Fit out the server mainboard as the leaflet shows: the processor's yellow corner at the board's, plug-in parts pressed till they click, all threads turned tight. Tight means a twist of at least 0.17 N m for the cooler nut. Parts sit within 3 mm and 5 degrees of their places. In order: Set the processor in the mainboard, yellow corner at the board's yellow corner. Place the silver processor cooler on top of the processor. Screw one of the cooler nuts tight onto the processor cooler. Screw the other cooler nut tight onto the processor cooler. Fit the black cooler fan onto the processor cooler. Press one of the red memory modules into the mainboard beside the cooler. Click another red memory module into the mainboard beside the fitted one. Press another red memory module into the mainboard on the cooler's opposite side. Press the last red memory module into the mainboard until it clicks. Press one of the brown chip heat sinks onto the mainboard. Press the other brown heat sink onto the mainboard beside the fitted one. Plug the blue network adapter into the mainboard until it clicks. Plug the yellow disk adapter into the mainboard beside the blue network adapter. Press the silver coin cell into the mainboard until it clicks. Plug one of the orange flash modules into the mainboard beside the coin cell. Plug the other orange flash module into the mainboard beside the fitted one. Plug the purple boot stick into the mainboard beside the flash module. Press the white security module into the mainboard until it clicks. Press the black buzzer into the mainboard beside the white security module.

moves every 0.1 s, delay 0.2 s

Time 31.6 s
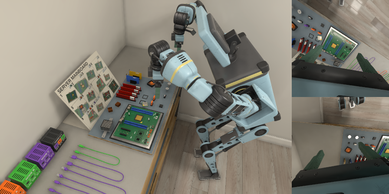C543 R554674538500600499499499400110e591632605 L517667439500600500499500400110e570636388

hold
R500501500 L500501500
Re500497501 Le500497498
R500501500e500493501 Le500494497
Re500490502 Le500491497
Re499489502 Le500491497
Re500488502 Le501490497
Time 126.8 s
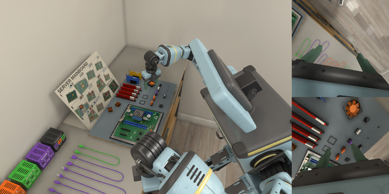C543 R512716503499600499587501550064e583670534 L505667321500600500517500402110e567630278

R502512541501486500500e511502502
R502524528501491500500
R501529517500494501500
R500525508
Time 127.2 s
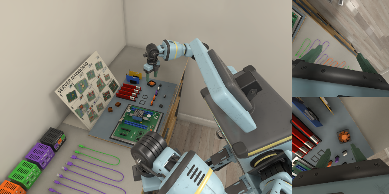C543 R514718526500600499571501571064e590671535 L505667321500600500517500402110e567630278

R500516502
R500508500501500500500
R500502500
hold
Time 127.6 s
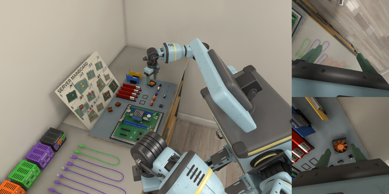C543 R514729531499600499567502574064e592671535 L505667321500600500517500402110e567630278

hold
R500503499
R500507499
R500510500
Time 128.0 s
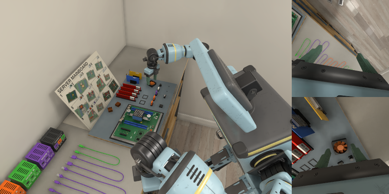C543 R514729531499600500567501574064e591671535 L505667321500600500517500402110e567630278

R500510500
R500507500
R500503500500500500475
R500501500
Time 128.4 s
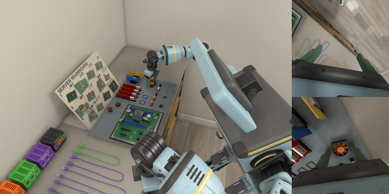C543 R514733530499600500567501574064e591671535 L505667321500600500517500402110e567630278

hold
hold
R500499500
R500491499
R499482495
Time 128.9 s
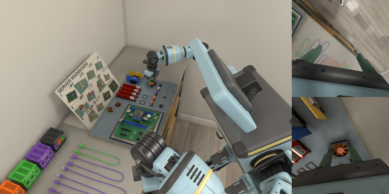C543 R514734530499600500567501574049e591671535 L505667321500600500517500402110e567630278

R496475485500498500500
R493472473500497500500
R490475460500495500500
R488480451500492500500
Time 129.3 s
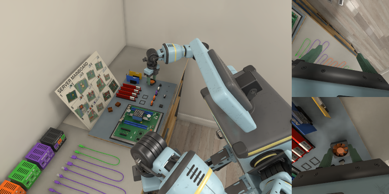C543 R513727527499600500566501575049e591671535 L505667321500600500517500402110e567630278

R487485446500491499500
R486489444499491499500
R486492444499492500500
R486494444500492500500
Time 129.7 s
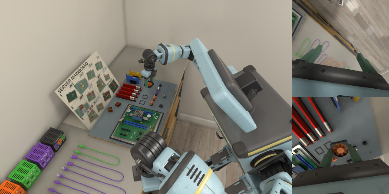C543 R508718507499600500558501582049e580671534 L505667321500600500517500402110e567630278

R486496443500491500500e458499484
R486497442499491500500e457497480
R486498443499491500500e458497477
R486500444500492500500e457499472
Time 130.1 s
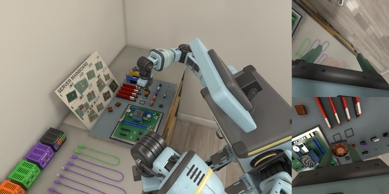C543 R503715485500600500548500588049e562671528 L505667321500600500517500402110e567630278

R487500448500494501500e461498471
R489502456500496501500
R493505469
R496506483
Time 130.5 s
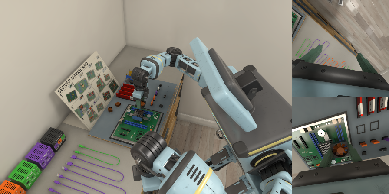C543 R495714457500600499535501594049e544670516 L505667321500600500517500402110e567629278

R498504494499500500500
hold
hold
R500502500
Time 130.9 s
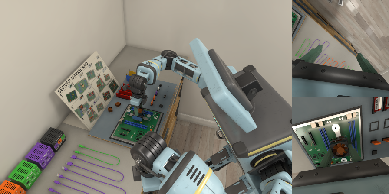C543 R493716448500600499534501594049e537670511 L505667321500600500517500402110e567630278

R500505500
R500505501
R500505501
R500505500
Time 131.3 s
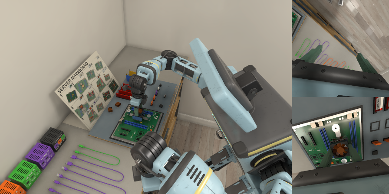C543 R493717448500600499534501594049e537671511 L505667321500600500517500402110e567630278

R500506500
R500508500
R500512500
R500516500500500499500
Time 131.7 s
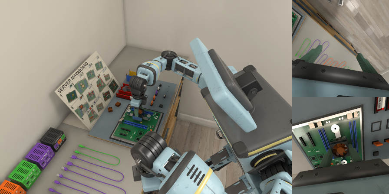C543 R493719448499600499534501594049e538672511 L505666321500600500517500402110e567630278

R500517500
R500513500
R500507500
R500502500
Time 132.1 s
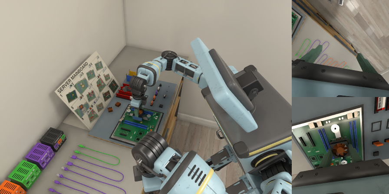C543 R493719448499600499534501594049e537672511 L506666321500600500517500402110e567630278

R500499500
R500498500
hold
hold
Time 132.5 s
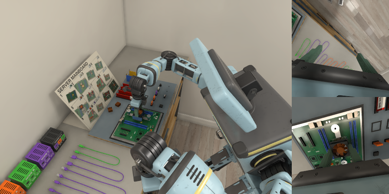C543 R493719448500600499534501594049e538672511 L505667321500600500517500402110e567630278

R500500500500500500500
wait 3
R500500500500500500510
R500500500500500500507
hold
hold
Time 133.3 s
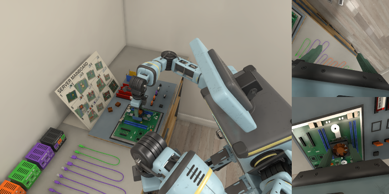C543 R493719448499600499534501594057e538672511 L505667321500600500517500402110e567630278

R500496501
R499487502500500499500
R496481508500500499464
R490485519
